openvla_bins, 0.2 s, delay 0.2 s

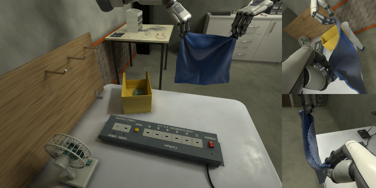R 217 -313 694, 28 53 80, 58 57 -58, 0, tips 15 41 124, 23 53 126, 4 52 126, -13 47 122, -27 49 110. L 453 -286 643, -6 79 61, 99 -4 14, 0, tips 17 -43 123, 21 -59 125, 4 -56 125, -13 -52 122, -27 -55 110. Camera 1259, -3 -78 -62

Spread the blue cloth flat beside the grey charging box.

128 137 135 128 128 128 0 128 128 128 128 128 128 128 128 128 128 128 128 128 128 128 128 137 135 128 128 128 0 128 128 128 128 128 128 128 128 128 128 128 128 128 128 128
